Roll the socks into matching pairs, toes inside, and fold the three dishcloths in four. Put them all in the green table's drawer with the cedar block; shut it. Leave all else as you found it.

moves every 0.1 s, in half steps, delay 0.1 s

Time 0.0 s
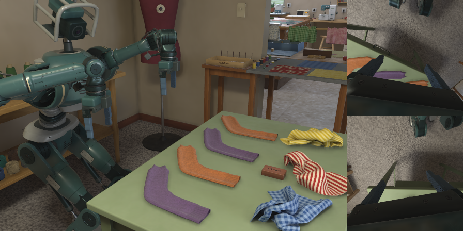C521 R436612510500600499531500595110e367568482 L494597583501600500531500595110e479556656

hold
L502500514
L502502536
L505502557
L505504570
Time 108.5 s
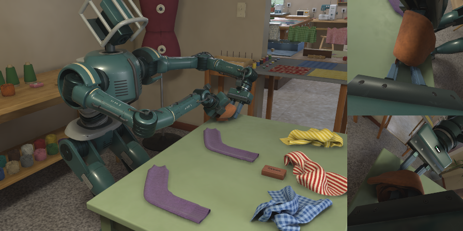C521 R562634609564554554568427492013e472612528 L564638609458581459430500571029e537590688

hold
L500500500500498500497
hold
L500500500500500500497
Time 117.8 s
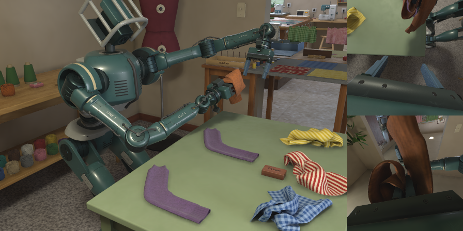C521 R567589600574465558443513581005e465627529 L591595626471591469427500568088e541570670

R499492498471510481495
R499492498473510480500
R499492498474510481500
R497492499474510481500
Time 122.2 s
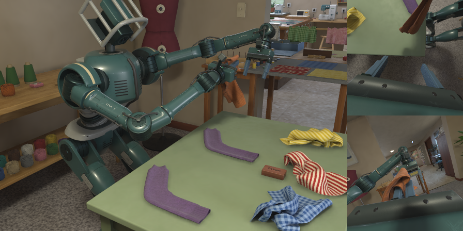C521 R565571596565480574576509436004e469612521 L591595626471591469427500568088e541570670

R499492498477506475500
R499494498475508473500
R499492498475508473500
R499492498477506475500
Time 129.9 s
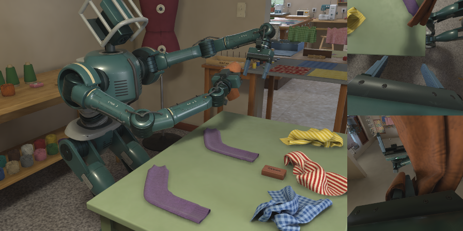C521 R565578598547465581416508553004e471611524 L591595626471591469427500568088e541570671

R501502502510494515500
R500502500503496505500
R500500500
hold
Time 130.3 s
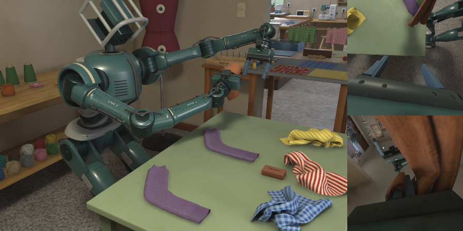C521 R565578598547465581413500550004e471610524 L591595626471591469427500568088e541570671

hold
hold
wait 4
R498498497491506489500 L497500499498500501500
R494496494480510480500 L496500498498502504497
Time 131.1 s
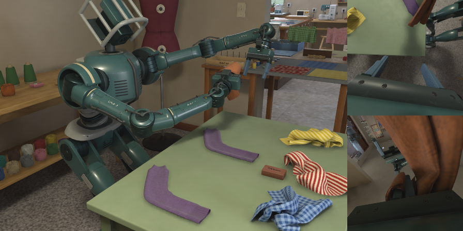C521 R565578598547465581414504551004e471610523 L591595625471590469427500568088e541570671

R493494493475512476500 L495498496496502505500
R494496494475510476500 L494498494
R493496493474510474500 L494500494497502502500
R492496495474508474500 L494500494495502503500
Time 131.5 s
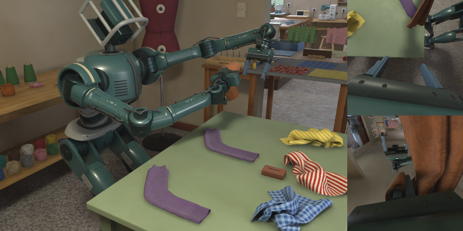C521 R563577596548472583421529555004e470607520 L590595625468589467428500569085e542570670

R493498493474508474500 L494498494496502505500
R494496494475508473500 L492498495498502504497
R494496494475508473500 L491498494498502504500
R494496494475508473500 L492500495496502505500
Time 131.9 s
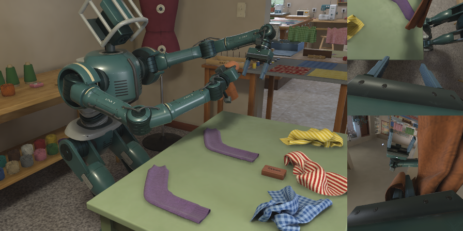C521 R562576595548478585433553551004e469604517 L588594623465587465429500570082e542571670

R493496493474508471500 L494498494495502503500
R493496493475506473500 L493498493495502503497
R493496493475506473500 L491498494
R494496494474506471500 L491500494498502504500
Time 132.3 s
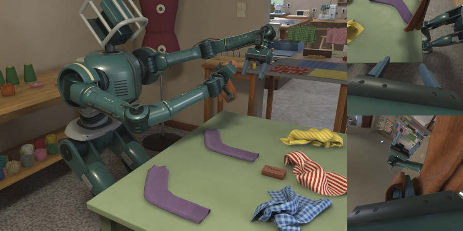C521 R561575593548484586448574543004e468602514 L587594622463585463430500571079e542571671

R494496494476506470500 L491498494496502505500
R494496494477504472500 L491498494496502505497
R494496494477504472500 L491498494498502504496
R494496494476506470500 L490498492497502502500
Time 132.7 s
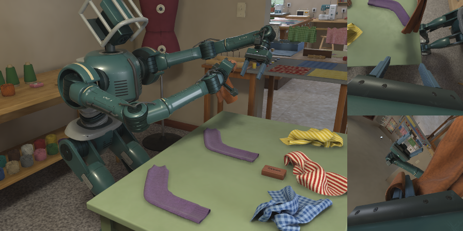C521 R559574592548489587466589530004e467600512 L585594621460583462431500572075e542572671

R495496492476506470500 L492498491495502503500
R495496492477504472500 L493498493496502505500
R494496494477504472500 L491498494496502505500
R494496494477504472500 L490498492498502504497
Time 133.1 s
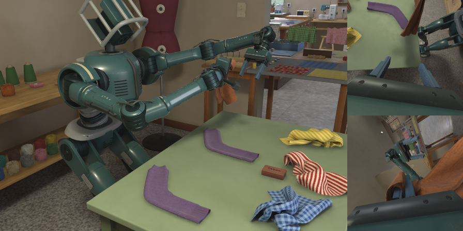C521 R558574591550494587487598515004e466598510 L583593619457581460432500573075e542573671

R494496494478504469500 L491498494497502502500
R496496493479504471500 L492500491497502502500
R497496495479504471500 L491500494496502505500
R497494495478504469500 L491498494496502505500
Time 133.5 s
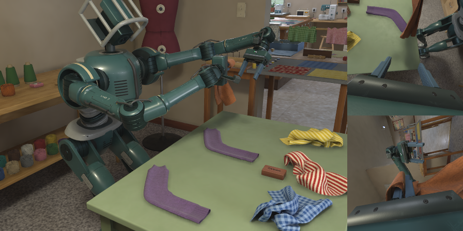C521 R557573589551497586509600498004e465597509 L581593618454579459433500574072e542573671

R494496494478502469500 L491496494496502505500
R494496494479504471500 L493496493495502503497
R496496493479504471500 L493496493496500505496
R496496493478504469500 L491496494494500506500
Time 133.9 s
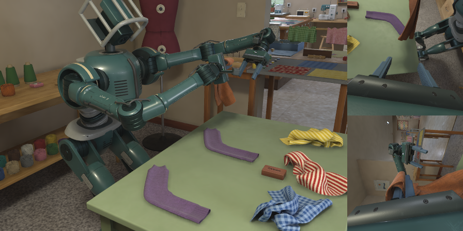C521 R556572588553499585530594482004e464596507 L579592616451576457434500575068e542574671

R497496495479504468500 L490496492493500507500
R497496495481504470500 L490496492493500507500
R497496495479504471500 L490494492494500509500
R497496495479504471500 L491492494494500509500
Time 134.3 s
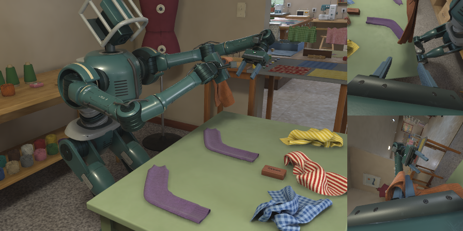C521 R555571587555500583549581468004e463597506 L577591614447571453434500575068e542575672

R497496495479504468500 L490490492494500509500
R496496493479504468500 L490490492493500507500
R497496495479504471500 L490490492493500507500
R497496495479504471500 L490490492493500507497
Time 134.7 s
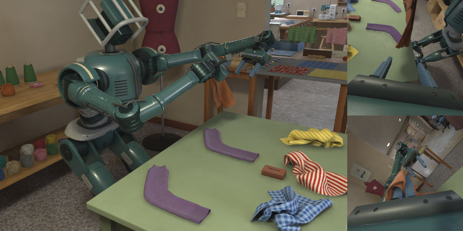C521 R555570586558500582564563455004e462597505 L575589613443565450434500575068e542576672

R498496497478504469500 L490490492494500509500
R497498495478504469500 L490490492494500509500
R497498495479504471500 L490488492494500509500e498494504
R497498495479504471500 L490488492493500507500e497496507
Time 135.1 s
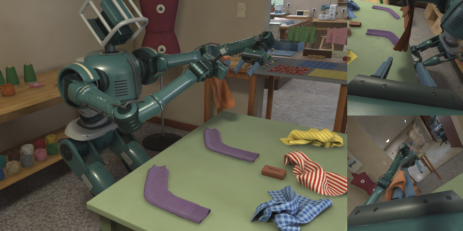C521 R554569585560500580573539445004e461598504 L573587611439559447434500575065e542577672

R496496498479504471500 L490488492493500507500
R498496497476504470500 L492488491493500507500
R500496496477504472500 L492488491494500509500
R498496497480504473500 L492488491495500508500
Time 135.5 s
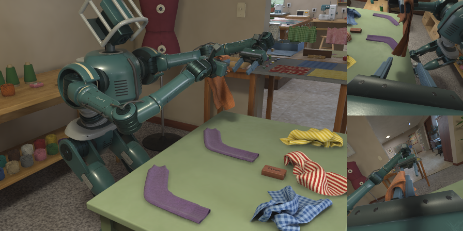C521 R554568584562500578577514438004e461598504 L571584609436553444434500575065e542577673

R497498499486502483500 L495492496496500505500
hold
hold
L500502500
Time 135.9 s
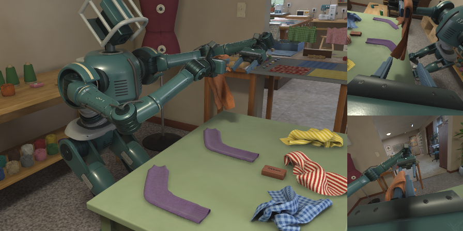C521 R553568584563500577577504437004e460598503 L571583609435551443434500575065e542577673

hold
hold
hold
R499500498490502488500 L496494498497500502497
R499498498479504475500 L493490493494500506500
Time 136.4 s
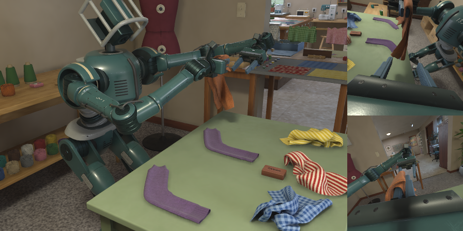C521 R553568584563500577577503437004e460598503 L571584609435551443434500575065e542578673

R498498497476504470500 L492488491494500509500
R498496497476502470500 L492488491494500509500
R498496497477502472500 L492488491493500507500
R498498497475504473500 L492490491493500507500
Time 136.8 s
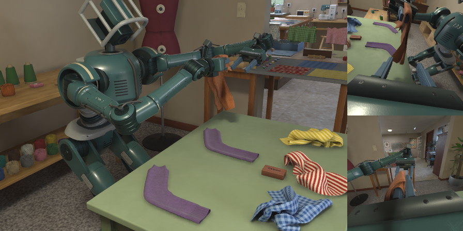C521 R553568583565500576574476437004e460598503 L569581607433544441434500575062e542579673

R498498497475504473500 L492490491493500507500
R498496497475502473500 L493490493494500509500
R498496497475502473500 L493490493494500509500
R498498497474502471500 L495492492493498507497
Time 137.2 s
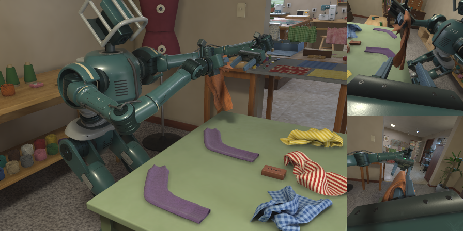C521 R552567582567500574565452442004e459598502 L567579605430538439434500575062e542580673

R498498497475502473500 L494492490494498506500
R498498497475502473500 L495494492496500505500
R498496497475502473500 L494494490496502505500
R496496498474502474500 L494494490496500505500
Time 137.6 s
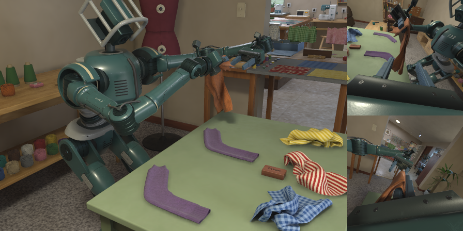C521 R552566582568500573552430452004e459598502 L566577603429532438434500575059e542581673

R496498498474502474500 L494494490
R496498498474502474500 L495494492497500502500
R498498497475502473500 L495494489495500503500
R499498498475502473500 L495494489496500505500
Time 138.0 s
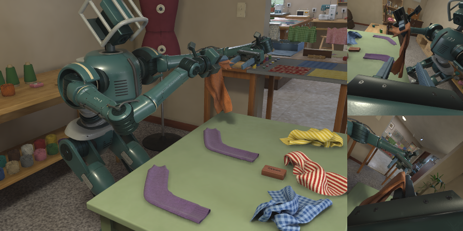C521 R551566581569501572537413466004e458597501 L565576601428529437434500575059e542582673

R499498498474502474500 L495494492496500505500
R498498497474502474500 L495494492
R498498497473500472500 L495494489498500504500
R498498497474500474500 L495494489496500505500
